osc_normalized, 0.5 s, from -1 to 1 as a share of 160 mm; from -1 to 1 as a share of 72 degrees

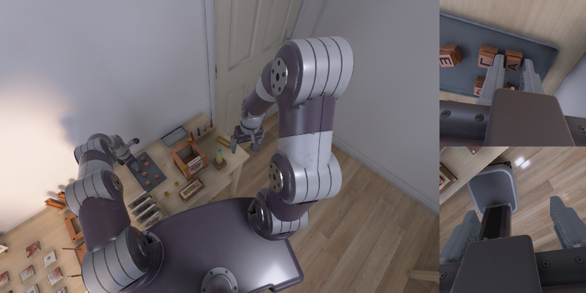R 347 -226 300, 0 0 -100, 0 -100 0, 94. L 552 321 33, 0 0 -100, 84 54 0, 24. Base. Camera 10 -19 905, 51 -15 -85, -28 -96 0

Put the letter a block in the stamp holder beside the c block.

[0.000, 0.000, 0.000, 0.000, 0.000, 0.000, -1.00, -0.001, -0.002, 0.001, 0.000, 0.000, 0.000, 0.78, 0.000, 0.000, 0.000]
